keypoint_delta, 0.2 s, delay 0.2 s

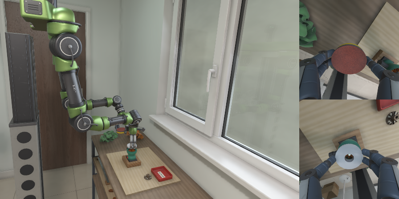R -86 605 1243, 0 100 0, 17 0 -99, 60, tips 0 -40 145, 12 38 147, -12 38 147. L -189 585 1442, 0 100 0, 77 0 -64, 67, tips 0 43 145, 12 -41 147, -12 -41 147. Base. Camera 1526, 1 22 98, 100 -6 0

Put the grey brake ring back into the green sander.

R500522499503500486498500516t500511498i500491499m500490499 L500500500489499510512499490t500481497i500514498m500514499 B500500500
